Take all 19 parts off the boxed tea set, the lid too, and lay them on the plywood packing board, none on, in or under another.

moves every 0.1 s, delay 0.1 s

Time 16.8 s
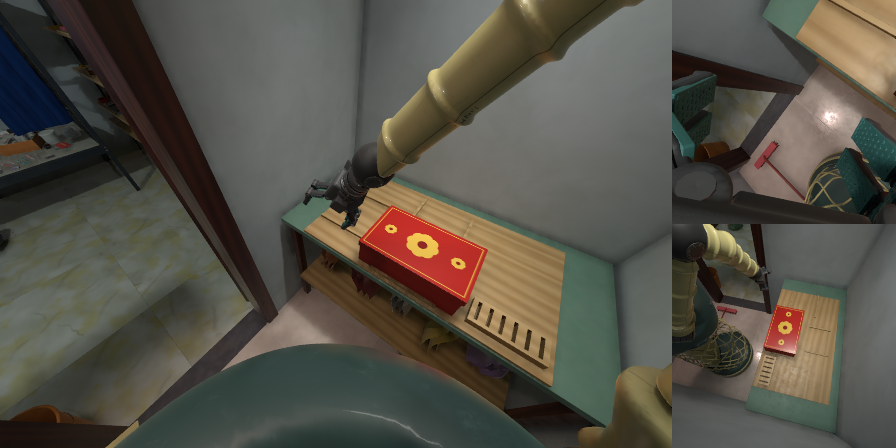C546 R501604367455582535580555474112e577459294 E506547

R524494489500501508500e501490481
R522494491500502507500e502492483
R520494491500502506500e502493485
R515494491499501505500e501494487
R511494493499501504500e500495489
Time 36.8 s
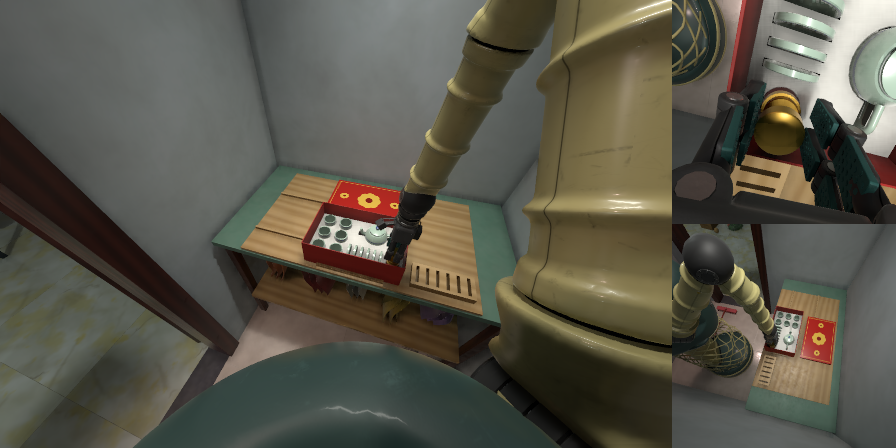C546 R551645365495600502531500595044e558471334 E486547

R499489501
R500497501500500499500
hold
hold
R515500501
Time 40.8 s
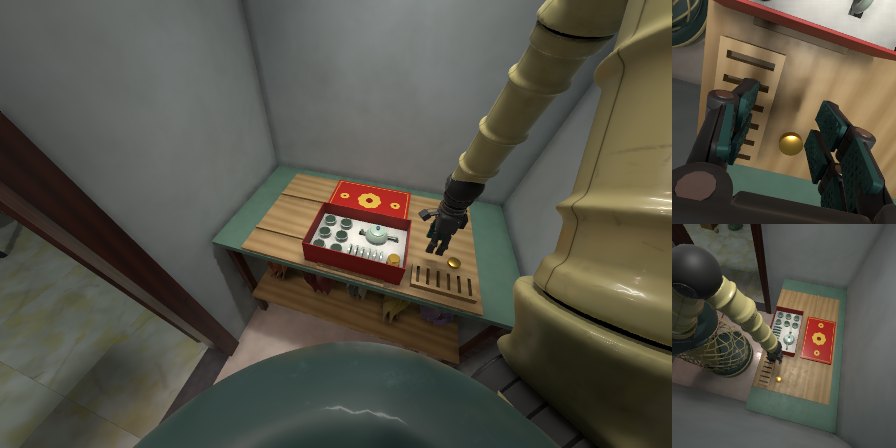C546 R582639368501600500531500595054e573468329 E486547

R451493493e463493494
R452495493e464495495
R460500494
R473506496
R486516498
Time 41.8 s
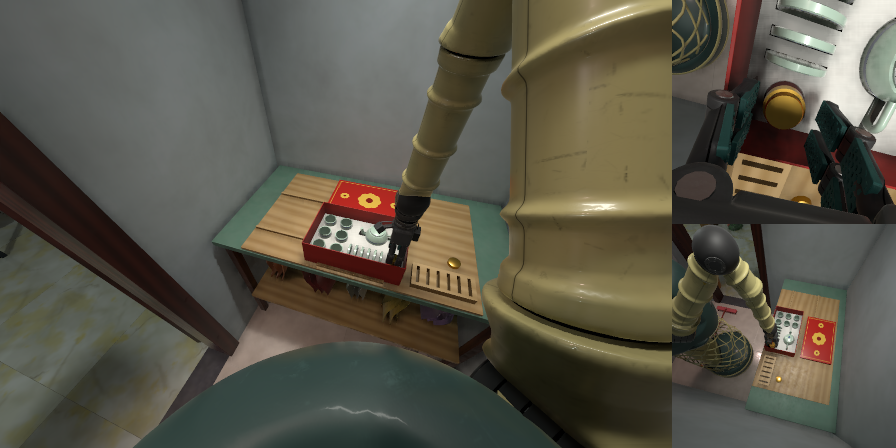C546 R553651364500600500531500595055e551475339 E486547

R500510500
hold
hold
hold
hold
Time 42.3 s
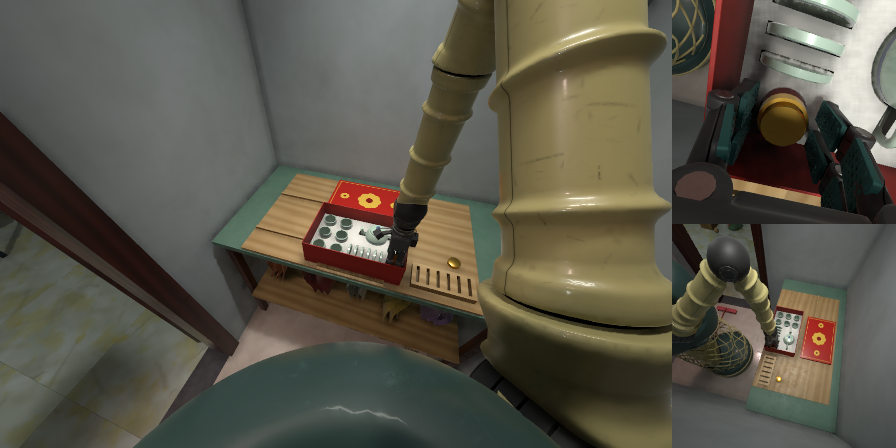C546 R553656364500600500530500595055e552480343 E486547

R500500500500500500480
hold
hold
hold
hold
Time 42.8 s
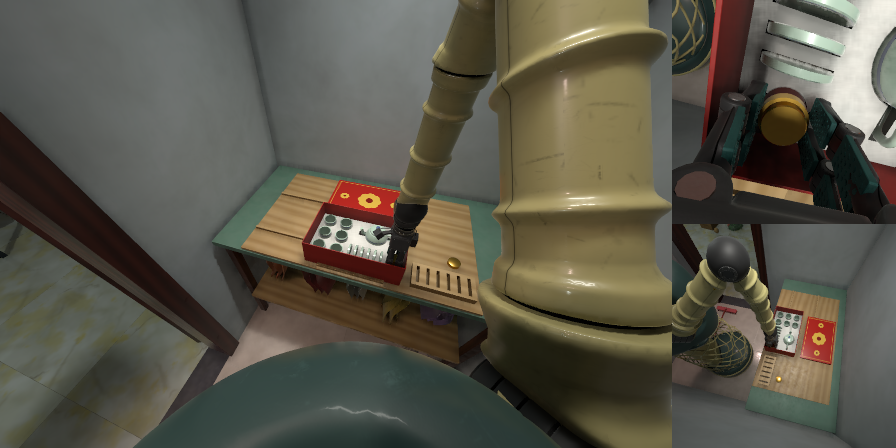C546 R553656364500600500530500595041e552480344 E486547

hold
R500492499
R500480499500500500490
R500465499
R500452499
R500450499e493465453
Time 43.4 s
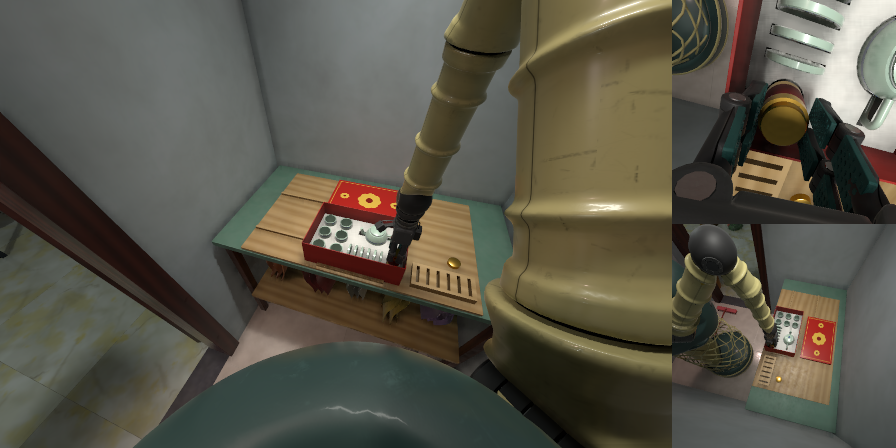C546 R553642364500600500530500595041e552468330 E486547

R500458499
R499472500
R500488501
hold
hold
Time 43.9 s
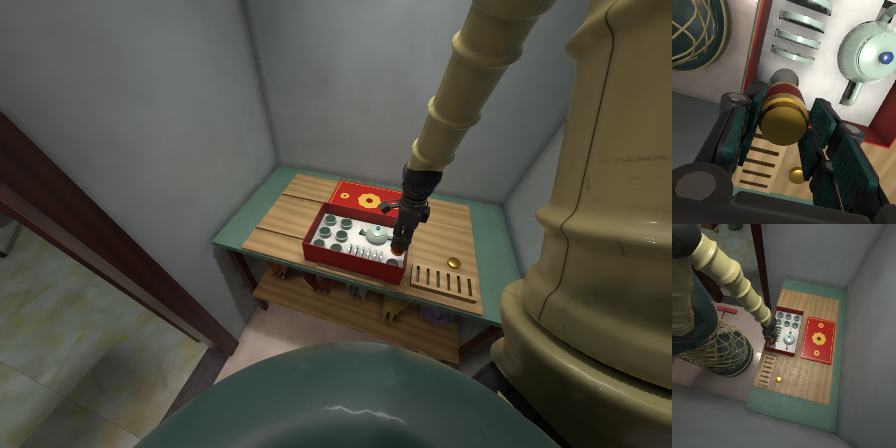C546 R553629364500600500530500595041e550460318 E486547

hold
hold
R513500505
R527500511
R539502516
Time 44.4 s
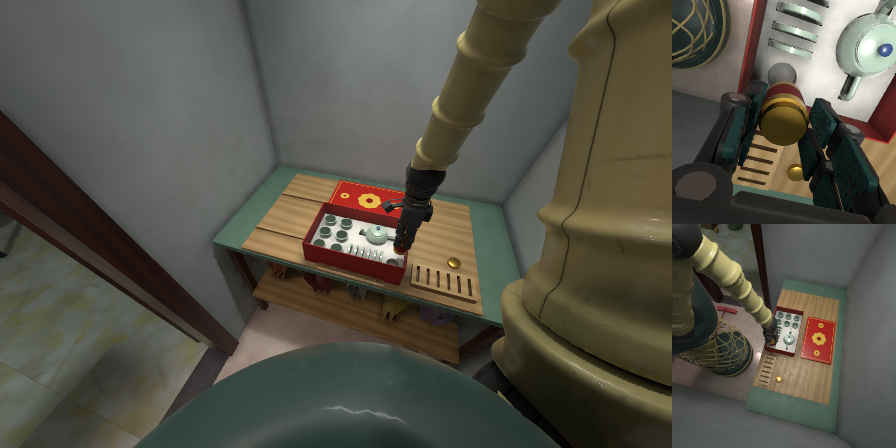C546 R558629365500600500530500595041e552460319 E486547

R546503518
R548504518e530509511
R548505519e527510511
R548507519
R548509519
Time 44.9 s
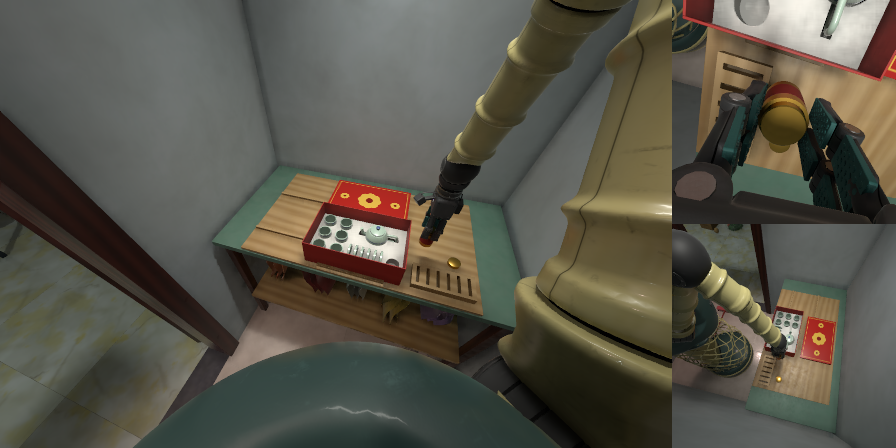C546 R585632376499600499530501595041e574466325 E486547

R547512518
R546514517
R544517517
R543522516
R537529515e526528521
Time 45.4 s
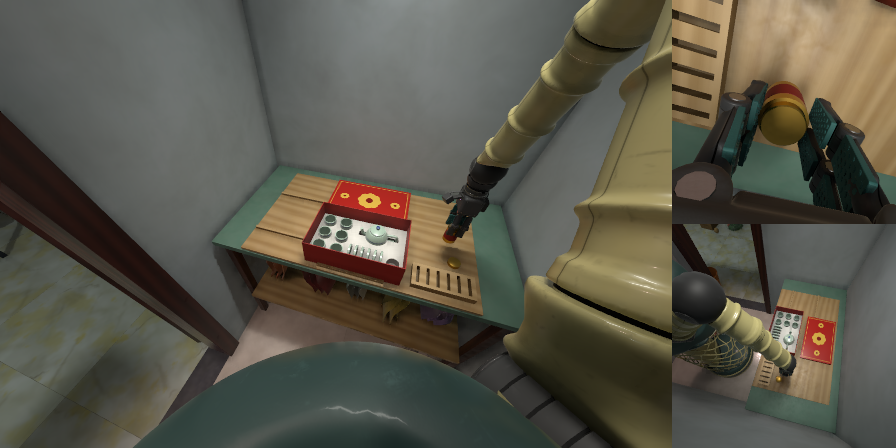C546 R608640385499600499530501595041e589474331 E486547

R531534512e522530523
R519534508
R509530504
R503522501
R500514499
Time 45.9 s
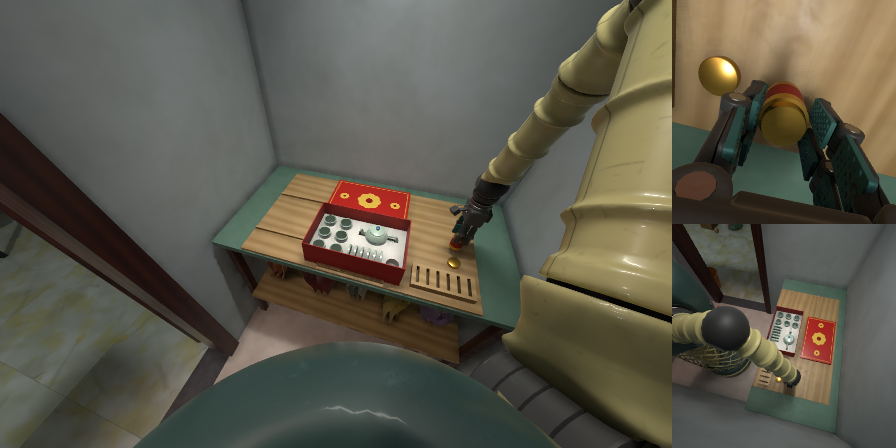C546 R621658390500600499531501595041e601490342 E486547

R499506499
hold
R499500500
hold
R499500500500500500514
R498500500500500500513
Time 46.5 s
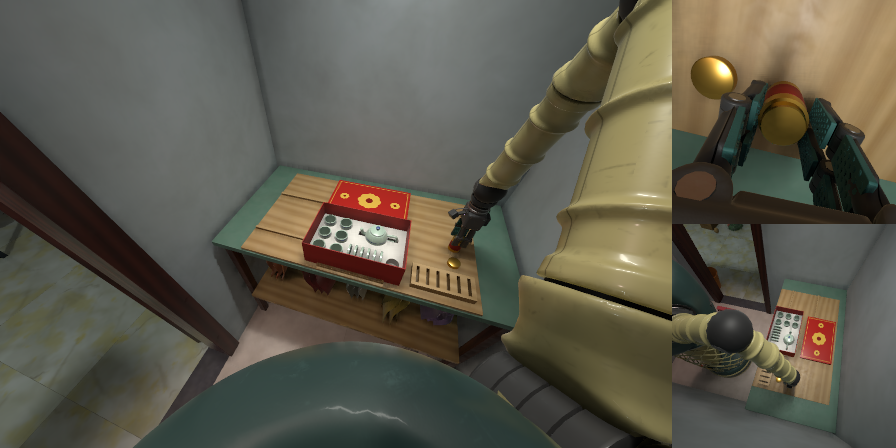C546 R621660390500600500530500595042e602493344 E486547

R499500500
hold
R500497499
R500485499
R498471500500500500476
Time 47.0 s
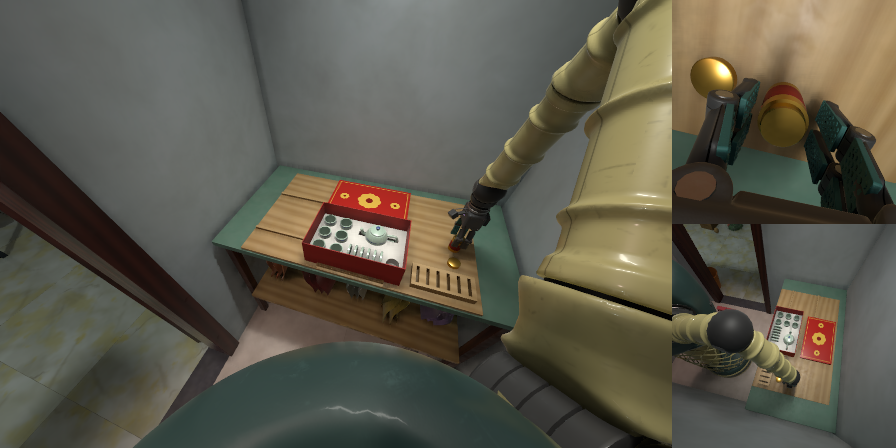C546 R621659390500600500530500595054e601491342 E486547

R491460500
R484456501
R473460502e471472482
R462467503500500500500e465476487
R455475505e464481492
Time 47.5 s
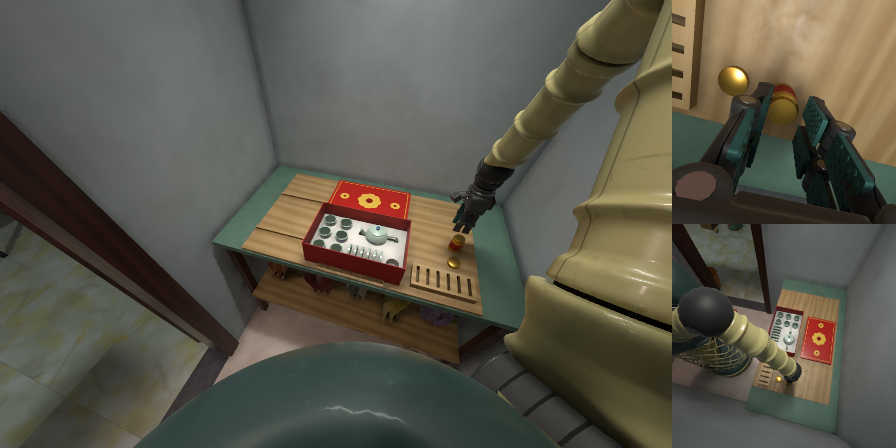C546 R614640391500600500531500595030e593478334 E486547

R451482505e464486497
R450489504e464491500
R449494504
R448498504
R448501504
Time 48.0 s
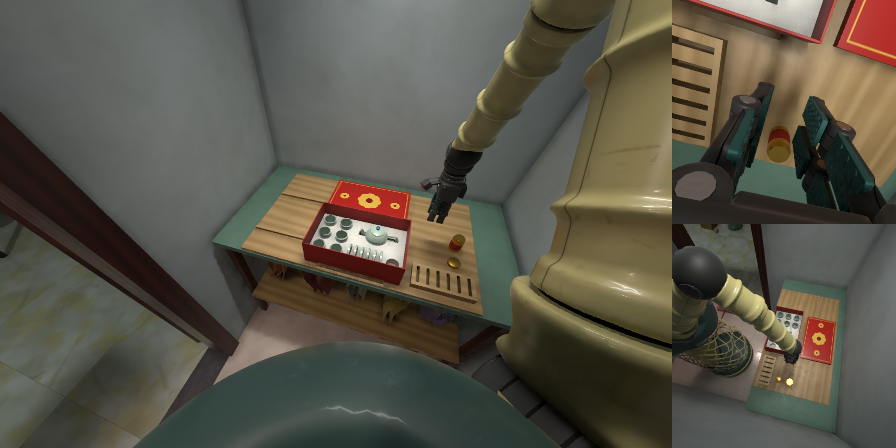C546 R587631393501600500531500595030e572471332 E486547

R448504504
R448507504
R449510504e466507509
R451513503e466509510
R453518503e469513512
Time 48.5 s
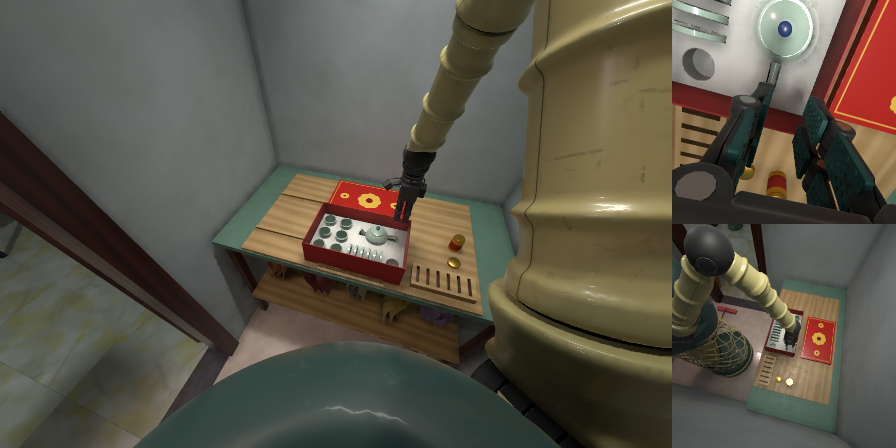C546 R556635395501600500531500595030e548473336 E486547

R457522503
R471523503
R485523502
R495520500
R499514499
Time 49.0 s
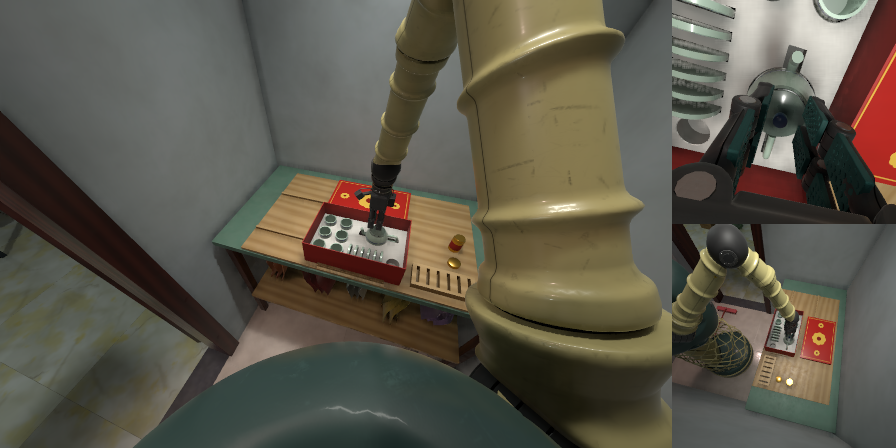C546 R539647396501600500530500595030e539482344 E486547

R499507500
hold
R501499500
hold
R501500499
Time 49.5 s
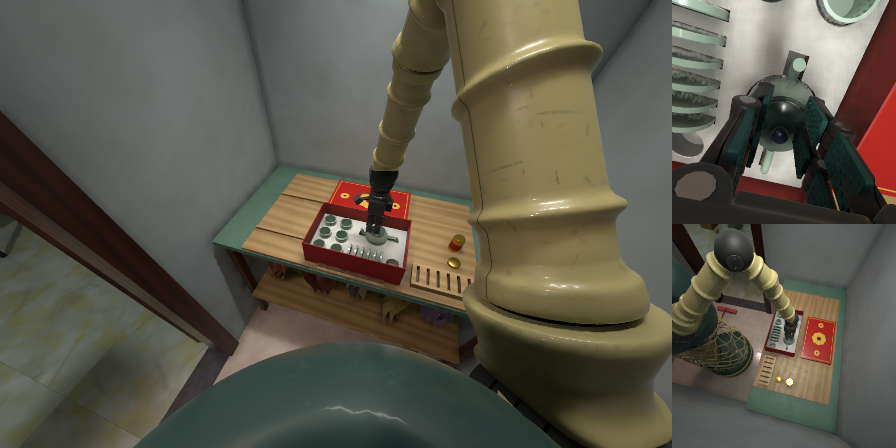C546 R539650397500600500530500595030e539483345 E486547

hold
R500500500500500500470
hold
hold
hold
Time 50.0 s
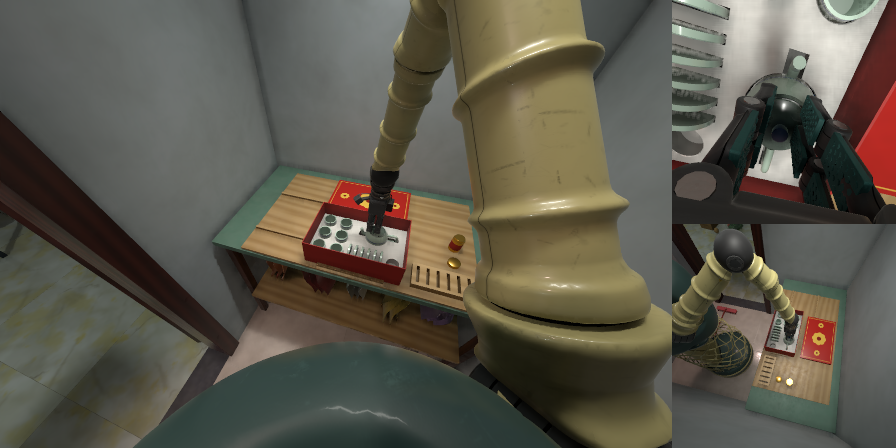C546 R539650396500600500530500595014e540483345 E486547

hold
hold
R499496500
R499491500
R500484499
R500478499
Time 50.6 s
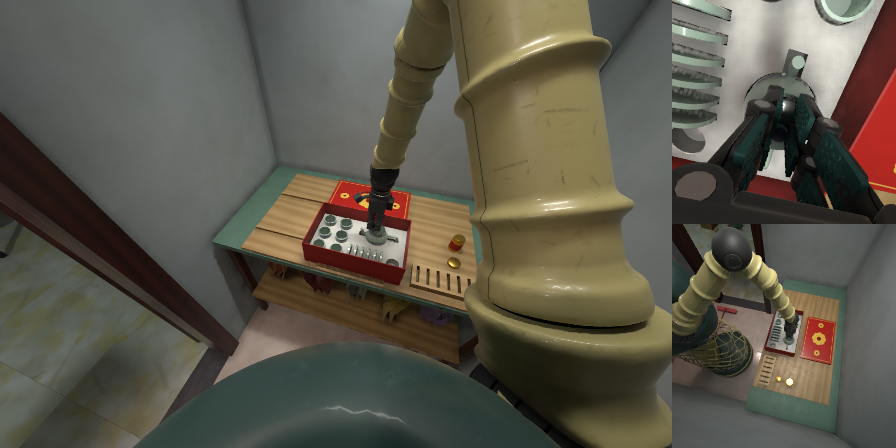C546 R539646396500600500531500595014e540480343 E486547

R500480500
R500487500
R499494500
R499498500
hold
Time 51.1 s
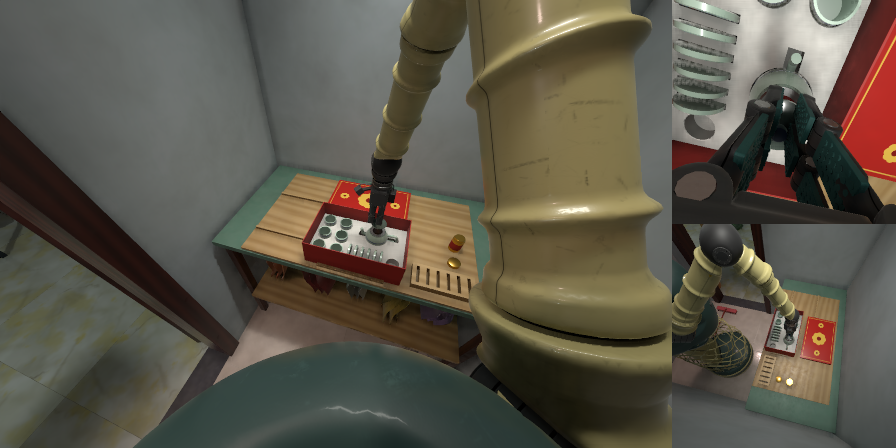C546 R539640396500600500530500595014e540477339 E486547

R500499500
hold
R508499501
R522497503e512499501
R536496506
R546496508
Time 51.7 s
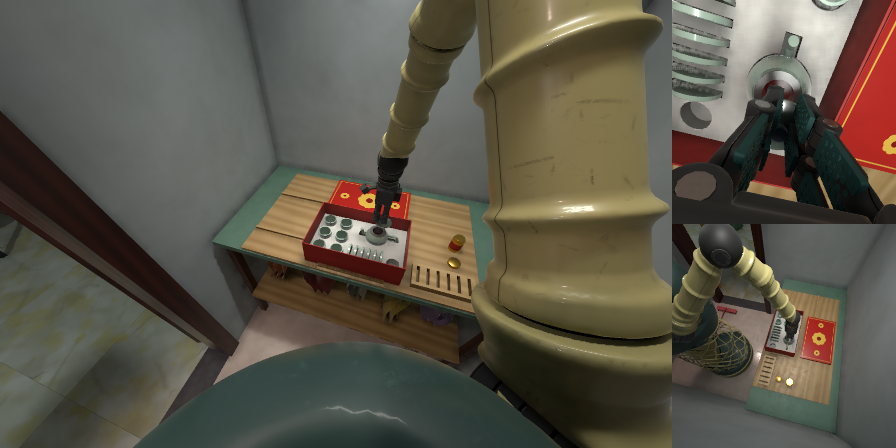C546 R548639398500600500530500595014e546476339 E486547

R551497509
R552497509
R552499509
R554501508e532506503
R554503508
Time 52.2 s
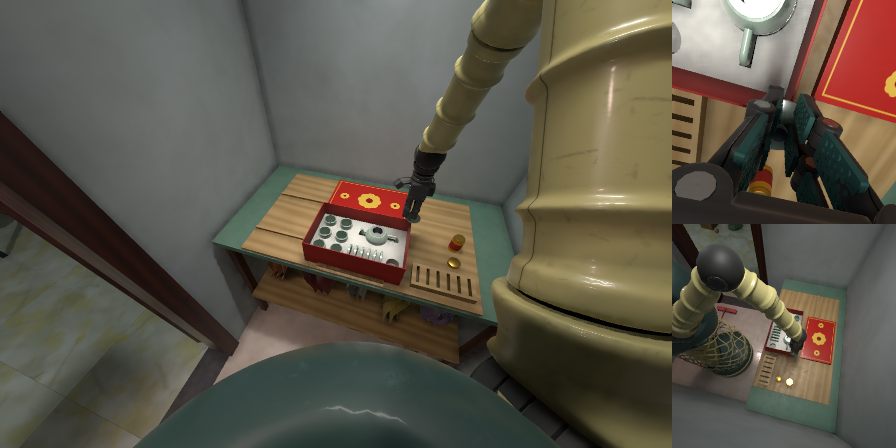C546 R578638403499600500531500595014e567478341 E486547

R553505508
R552508508
R551511508
R549515508
R547520507e530522510
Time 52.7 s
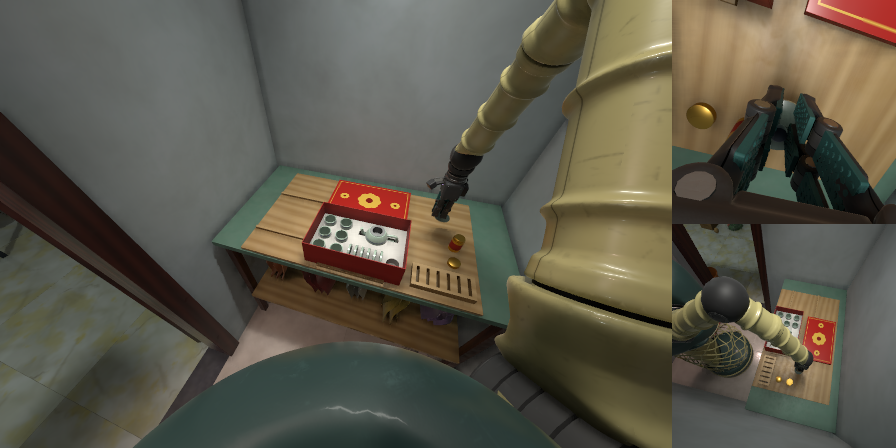C546 R604642407499600500530501595014e584483343 E486547

R542528506
R535536506
R525538505
R513535503
R503528501
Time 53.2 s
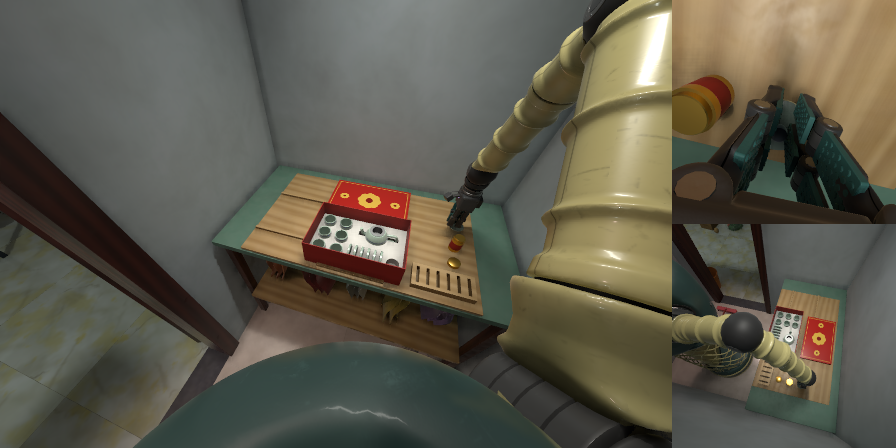C546 R623660410500600499530501595014e600499350 E486547

R499519499
R498510499
R499504499
hold
hold
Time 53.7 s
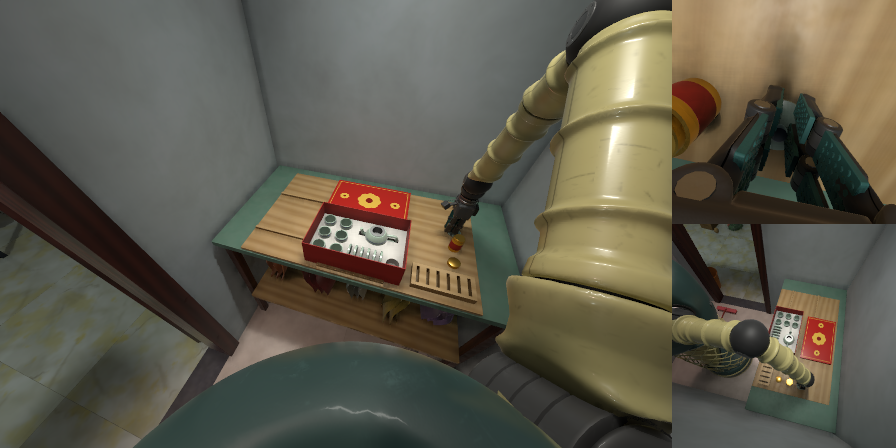C546 R624668410500600500530500595014e602506354 E486547

R499500500500500500516
hold
hold
R499499500
R499491500
R499479500
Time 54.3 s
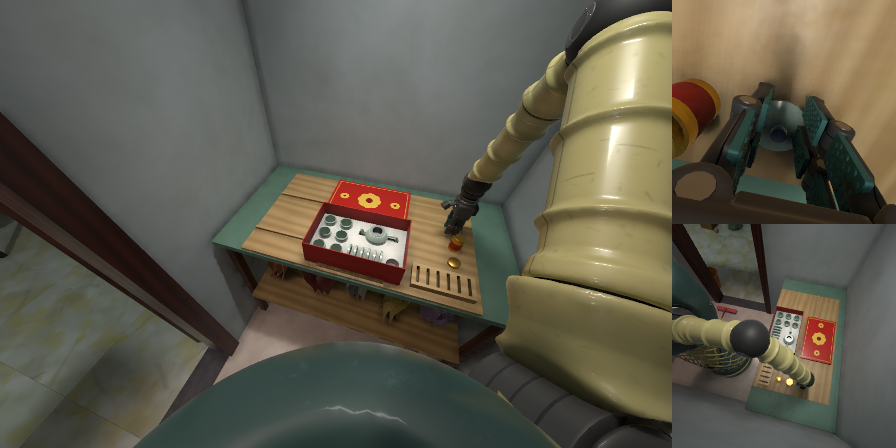C546 R624668410500600500530500595030e602506354 E486547

R497468499500500500539
R493462498e487473486
R485463497
R473466495
R464471493
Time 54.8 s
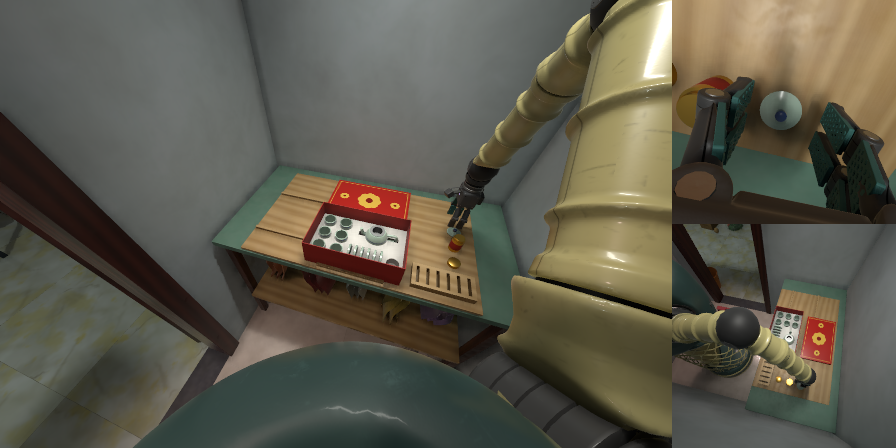C546 R619650410500600500530500595069e594491346 E486547

R457476492
R453482491
R451487491
R451491492
R451493492e464489497
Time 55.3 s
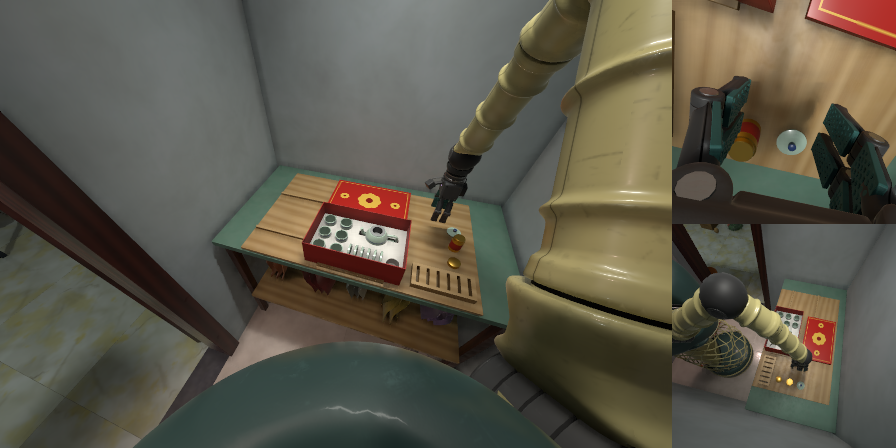C546 R597640405500600500531500595069e580481342 E486547

R451496491
R450498491
R450499491
R451502490
R451505491
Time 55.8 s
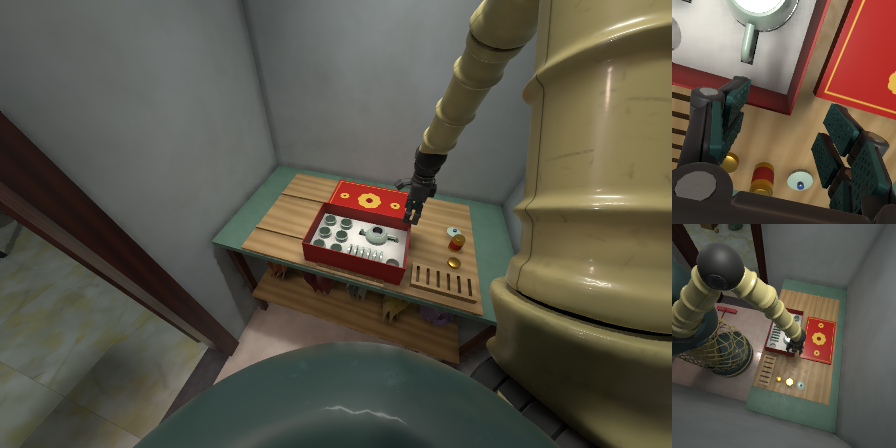C546 R569638401500600500531500595069e560477340 E486547

R451508491
R456511492e469505503
R466515493
R479519496
R491521498
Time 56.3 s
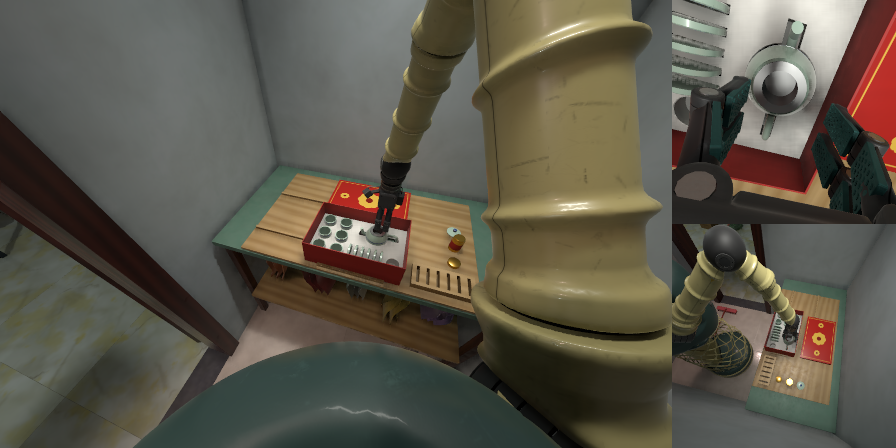C546 R544645396501600500530500595069e542480343 E486547

R499519500
R500516500
R499510500
hold
R501500500
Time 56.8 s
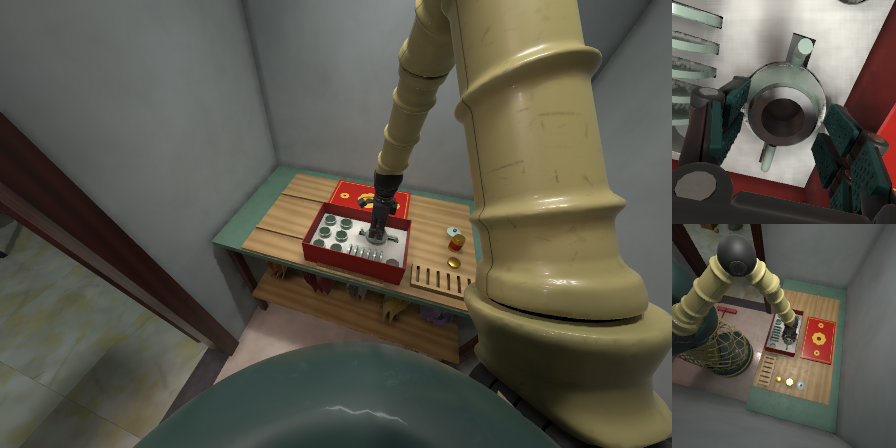C546 R543653396500600500530500595069e542485347 E486547

hold
hold
hold
R499499499500500500481
hold
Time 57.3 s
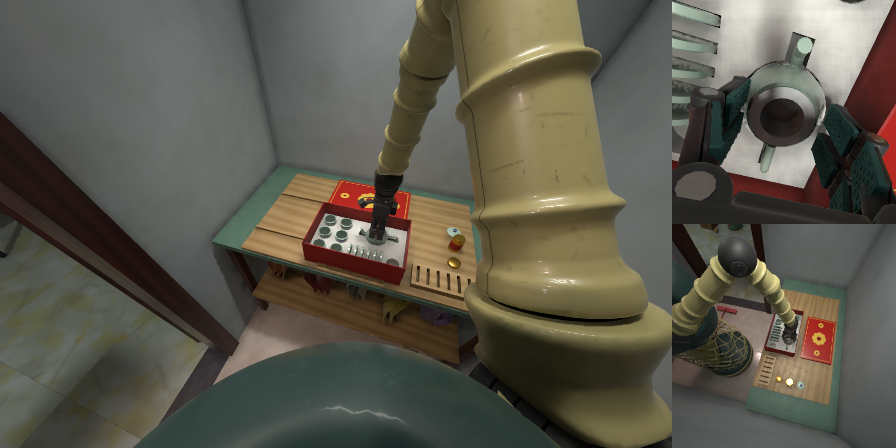C546 R543653396500600500530500595069e542485348 E486547

R500500500
hold
R500499500
R500492500500500500493
R500483500500500500504
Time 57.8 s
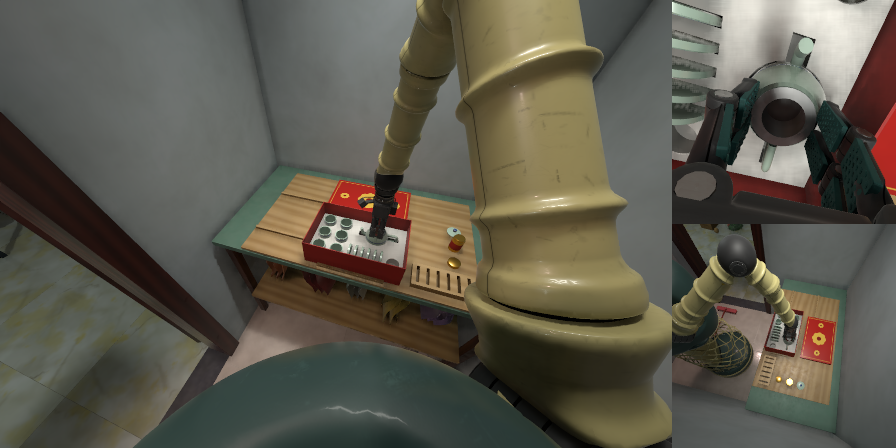C546 R543652396500600500530500595055e543484346 E486547

R500472499
R500467499
R499474500
R499486500
R500495501
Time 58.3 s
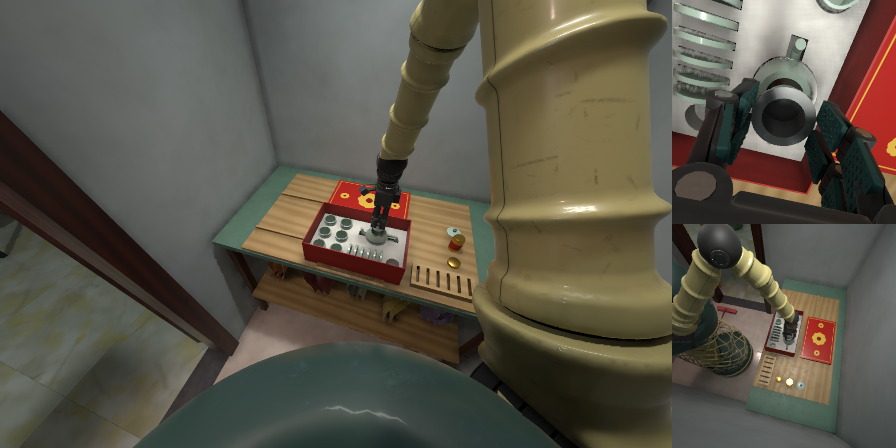C546 R543639396500600500530500595055e543476339 E486547

hold
hold
hold
R506492504e499497497
R514485510e505494495
R525485519
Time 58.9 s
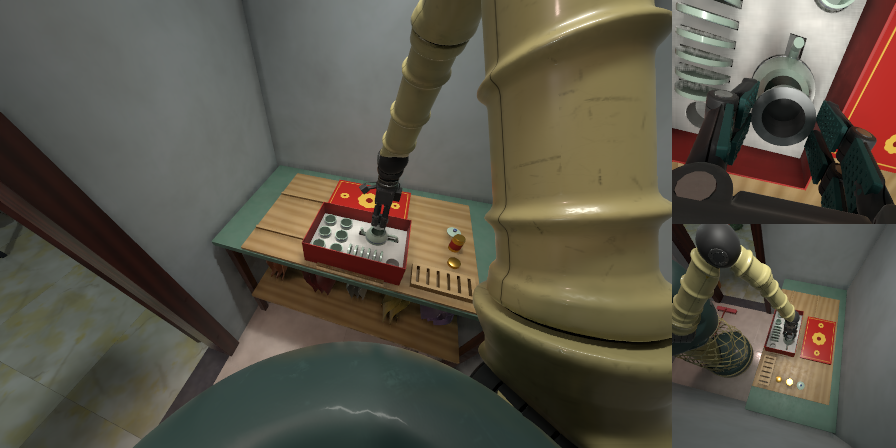C546 R545636397500600500530500595055e544474336 E486547

R536491527
R542498533
R543503533
R542506532
R542509532e523520519
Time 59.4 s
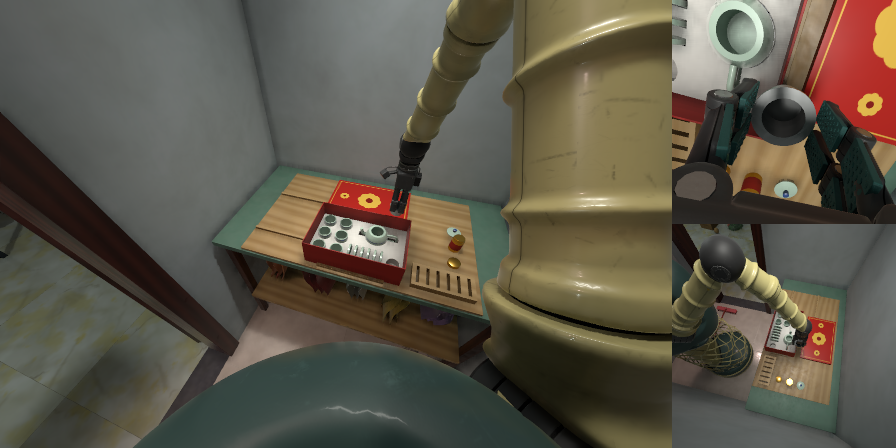C546 R563634411499600499530501595055e557478342 E486547

R542513532
R541515532
R540519531
R537523529
R533530526
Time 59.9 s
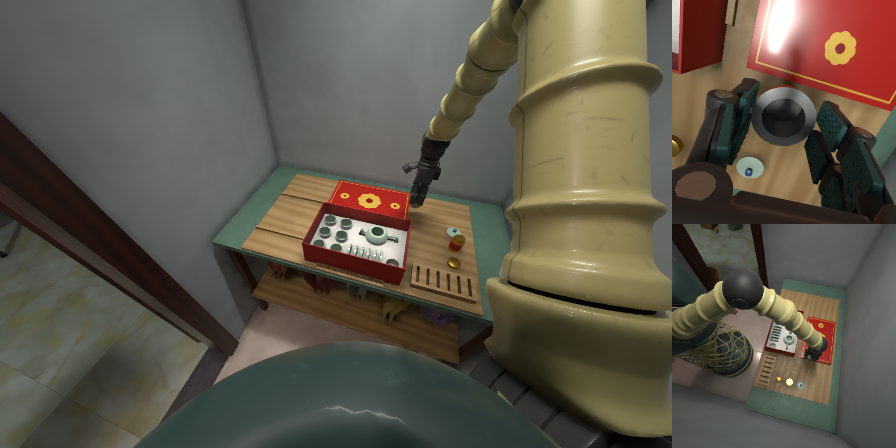C546 R587641429499600499530501595055e572492353 E486547

R528535522
R519536515
R509532508
R502524503e499519510
R499516500
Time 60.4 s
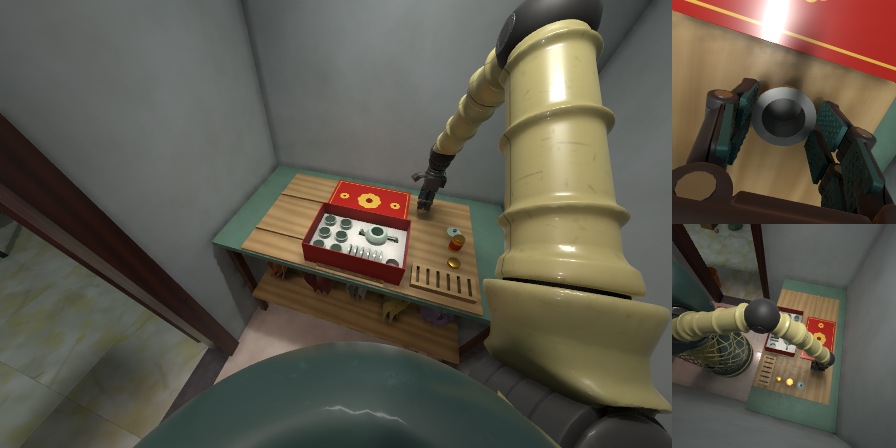C546 R600661439500600499531501595055e581512364 E486547

R498507499
hold
hold
R499499500
hold
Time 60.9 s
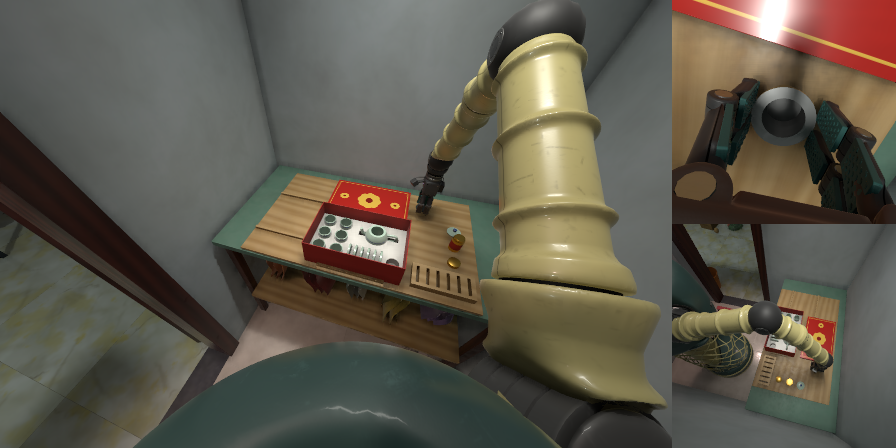C546 R600664440500600500530500595055e581513365 E486547

R499500500
R500500499500500500514
R500499499
hold
R499499500
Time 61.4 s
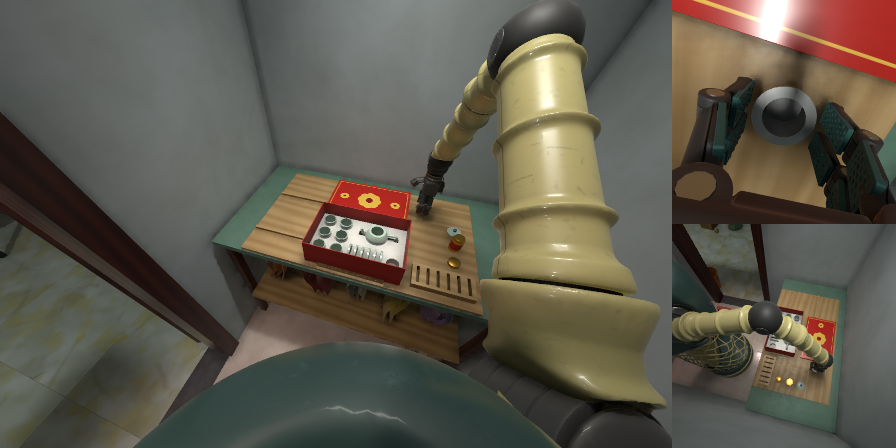C546 R600664440500600500530500595069e581513365 E486547

R499492499
R498477498
R495463493500500500461
R489456485
R482457478
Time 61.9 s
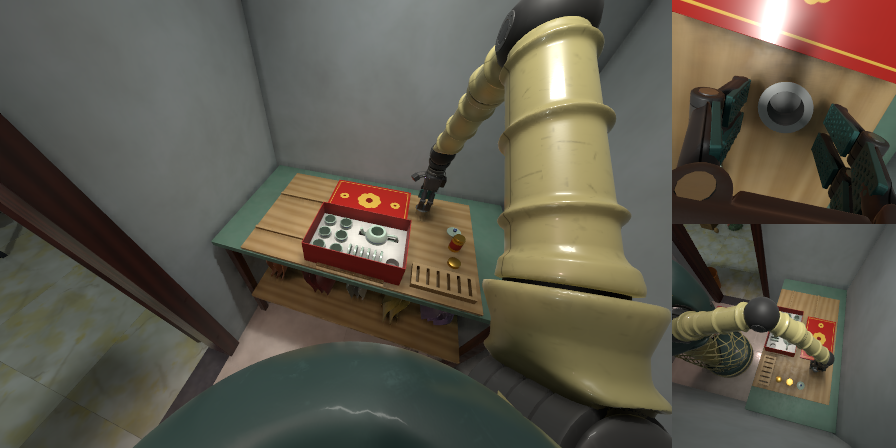C546 R599655438500600500530500595066e580506361 E486547

R475461472
R472468467
R471474464e476465475
R469480461
R466485460
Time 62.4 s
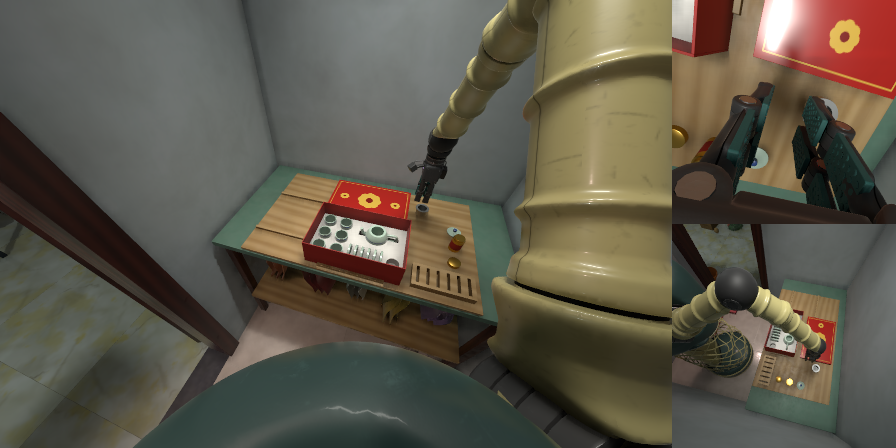C546 R585634420500600501531499595030e569481344 E486547

R466492459
R466498458
R467508460
R470519464
R476530471
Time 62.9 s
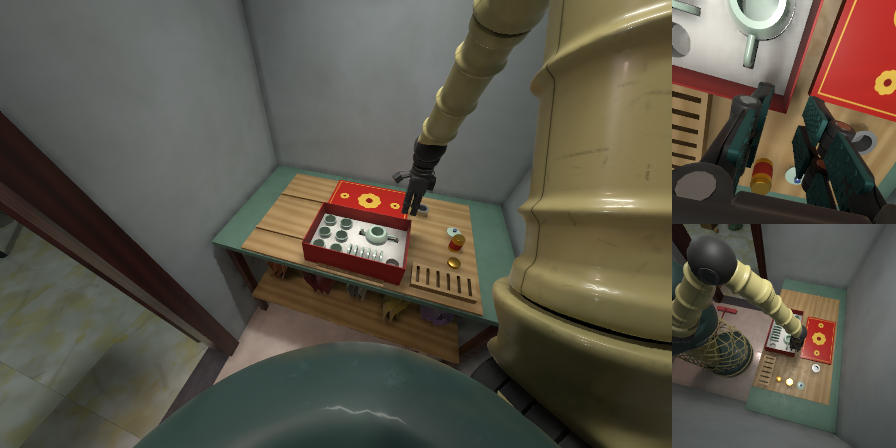C546 R568633400500600501530499595030e560473336 E486547

R483539479
R491542488
R496538495
R499530498
R500521499
